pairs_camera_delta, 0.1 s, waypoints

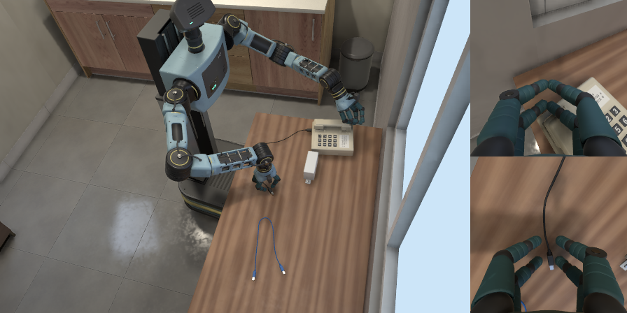R 129 111 1643, 14 54 83, 92 -39 10, 20, tips 19 -18 131, 19 18 131, -19 18 131, -19 -18 131. L 517 -147 1699, 59 78 22, -69 62 -36, 0, tips 19 5 130, 19 -8 130, -19 -8 131, -19 4 127. Base. Camera 1422, -13 -59 -80

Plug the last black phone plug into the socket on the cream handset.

R: position x=-5 y=-2 z=-7 rotation rx=+2.9 ry=+4.9 rz=-6.6 grip=+1 thumb thumb_x=+0 thumb_y=+0 thumb_z=+1 index index_x=+0 index_y=+1 index_z=+0 middle middle_x=+0 middle_y=+0 middle_z=-1 ring ring_x=+0 ring_y=+0 ring_z=+0 | L: position x=+3 y=+5 z=+7 rotation rx=+0.1 ry=+0.0 rz=-0.6 thumb thumb_x=+0 thumb_y=-1 thumb_z=+0 index index_x=+0 index_y=+4 index_z=-1 middle middle_x=+0 middle_y=+2 middle_z=-1 ring ring_x=+0 ring_y=+2 ring_z=+2 | base forward=+0 left=+0 turn_left=+0.0
